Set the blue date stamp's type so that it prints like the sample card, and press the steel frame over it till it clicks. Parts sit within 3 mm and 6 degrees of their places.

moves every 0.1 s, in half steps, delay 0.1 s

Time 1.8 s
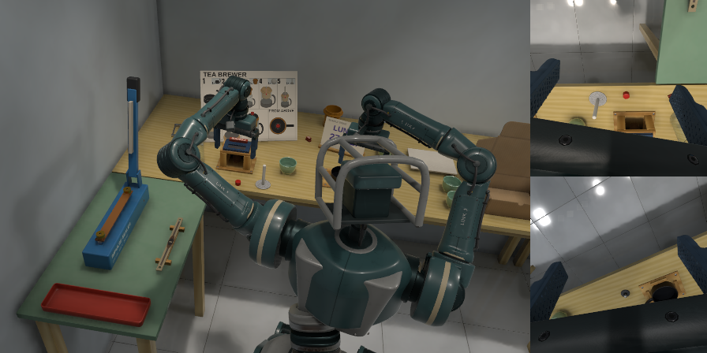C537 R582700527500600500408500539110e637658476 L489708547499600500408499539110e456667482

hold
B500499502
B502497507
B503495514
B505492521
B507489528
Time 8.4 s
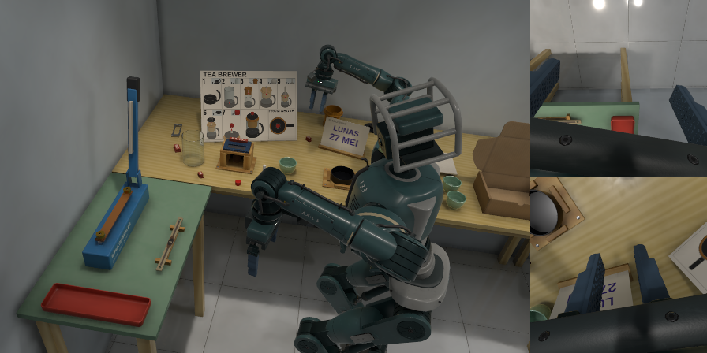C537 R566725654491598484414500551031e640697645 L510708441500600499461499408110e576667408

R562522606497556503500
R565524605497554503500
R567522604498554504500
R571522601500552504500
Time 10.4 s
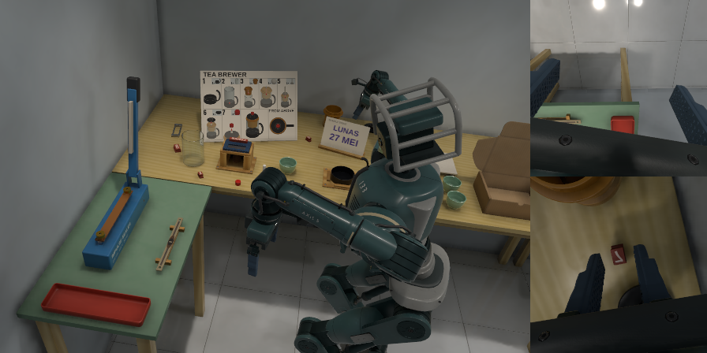C537 R623768719470595508527500596031e659726642 L510708441500600499461499408110e576667408

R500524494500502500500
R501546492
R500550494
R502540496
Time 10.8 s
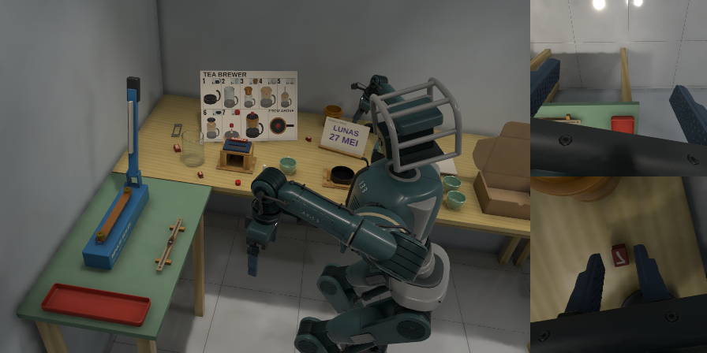C537 R623775717471595508528500596031e660728641 L510708441500600499461499408110e576667408

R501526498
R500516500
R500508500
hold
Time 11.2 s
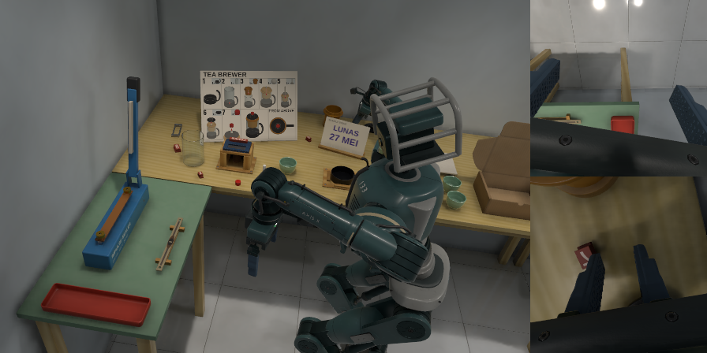C537 R623779717470595509528500596030e661729641 L510708441500600499461499408110e576667408

hold
R498488495500498500500
R492466488500492500500
R482446475501478498500
R477442467501468498500
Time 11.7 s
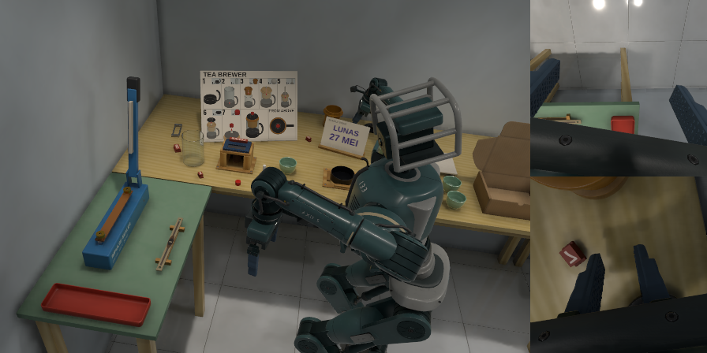C537 R622774715470595507524500597031e662730640 L510708441500600499461499408110e576667408

R482464471500474500500
R488490482500486500500
hold
hold
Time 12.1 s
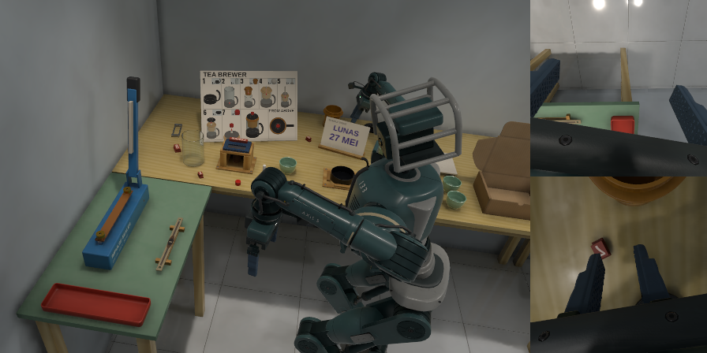C537 R619768710470595503508500600031e663729640 L510708441500600499461499408110e576667408

hold
R495512487499486502500
R489526474499472502500
R489534469499466502500e504518495
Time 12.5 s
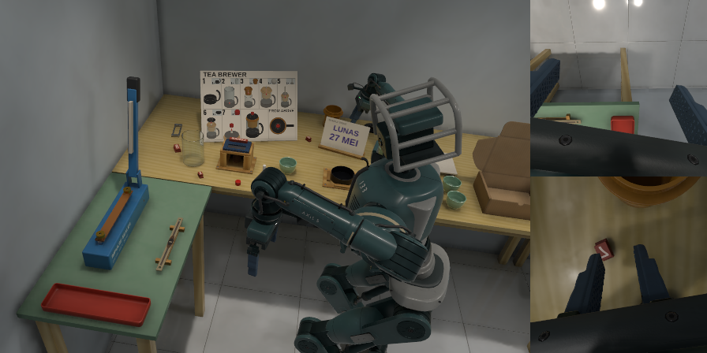C537 R618770709469595500502500600031e663729640 L510708441500600499461499408110e576667408

R489532474500468500500
R492532484500480500500
R497532492500492500500
R501526498
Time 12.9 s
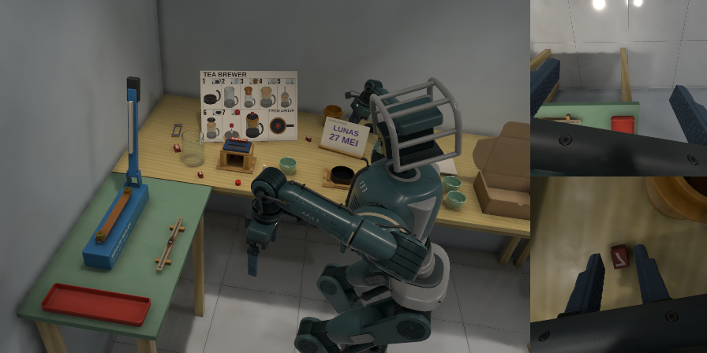C537 R616777704469595495483500599031e664732639 L510708441500600499461499408110e576667408

R500516500
R499508502
hold
hold
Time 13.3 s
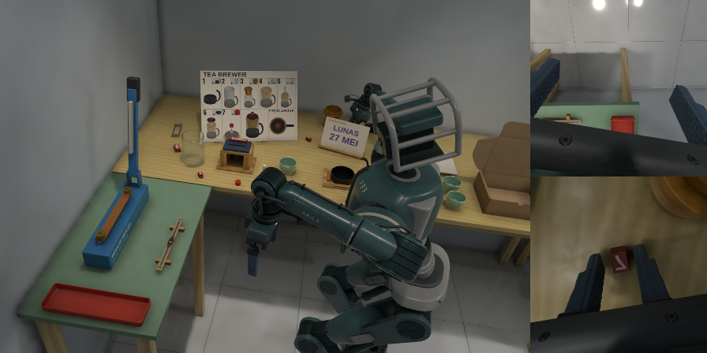C537 R616780704469595495483500599031e664732639 L510708441500600499461499408110e576667408

hold
R500500500500500500469
hold
hold
hold
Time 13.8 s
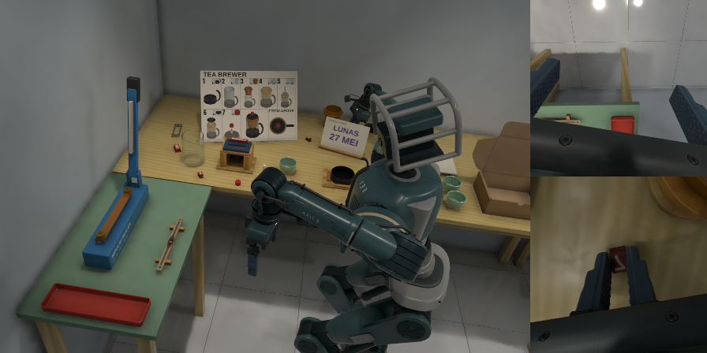C537 R616780704469595495483500599015e664732639 L510708441500600499461499408110e576667408

hold
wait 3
R500472500500498500500
R498442499500494500500
R494412498500486500500
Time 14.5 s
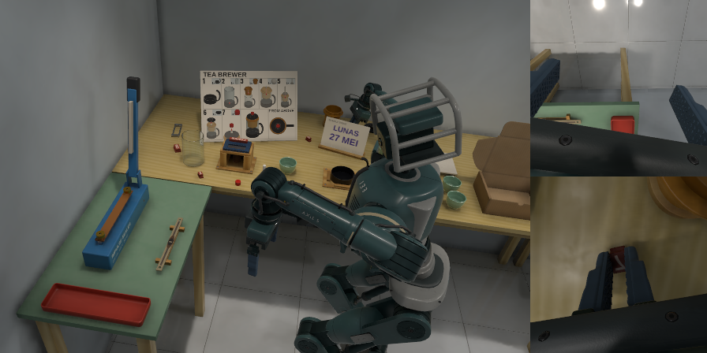C537 R616779704469595494483500599014e664732639 L510708441500600499461499408110e576667408

R491396496500480500500
R481386494500474500500
R466388493501470498500
R442400489501466498500
